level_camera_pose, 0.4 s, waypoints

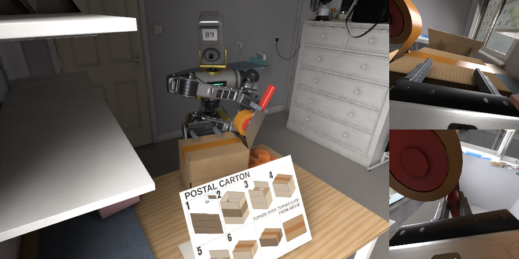R 282 405 1006, 31 0 -95, 85 46 27, 22. L 49 530 1012, 30 -1 -95, -95 0 -30, 100. Base. Camera 1495, -1 44 90, 100 2 0
R571601502531500405585546527022 L512632503530499405405500470100 B500500500

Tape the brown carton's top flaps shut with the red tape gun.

R562587498531500405592527529000 L513635503531500405405500469100
